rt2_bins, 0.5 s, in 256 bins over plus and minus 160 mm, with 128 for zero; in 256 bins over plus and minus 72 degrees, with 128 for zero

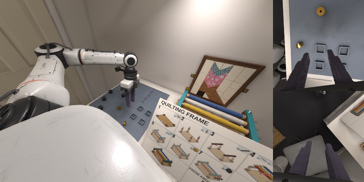R 320 -360 323, 0 0 -100, 61 79 0, 34. L 352 376 137, -10 -6 -99, 91 41 -11, 44. Base. Head 49 40. Camera 126 64 551, 50 58 -64, 75 -66 0

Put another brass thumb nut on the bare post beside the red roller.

0 128 128 128 128 128 128 187 74 105 93 128 133 153 168 128 128 128 128 128
